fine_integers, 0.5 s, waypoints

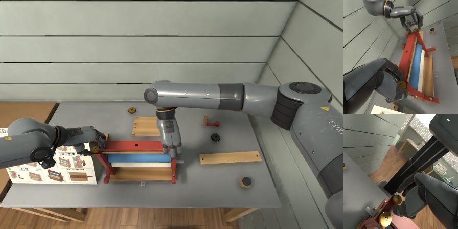R 424 -6 293, 0 1 -100, -98 -18 0, 35, tips 16 21 124, 26 72 125, 6 73 124, -13 40 67. L 420 290 287, 1 0 -100, -64 77 0, 25, tips 17 -26 124, 25 -67 125, 6 -69 125, -13 -40 67. Base. Head 0 50. Camera 128 1 850, 64 0 -77, 0 -100 0
42399,-614,29279,-24086,20114,72,3488,1639,2116,12373,2585,7234,12452,560,7273,12441,-1311,4033,6670,42023,29015,28696,-10744,29456,28,2543,1679,-2614,12362,2537,-6742,12470,560,-6873,12474,-1309,-3999,6653,0,0,0,-17,8813

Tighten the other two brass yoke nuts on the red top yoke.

42402,-671,28761,-25948,17761,-23,2043,1639,2766,12373,2534,6684,12452,560,6673,12440,-1325,4064,6651,42034,29123,28643,-4708,30945,107,1647,1706,-3214,12278,2511,-6114,12434,560,-6620,12465,-1309,-4049,6699,-1,0,0,-15,8810
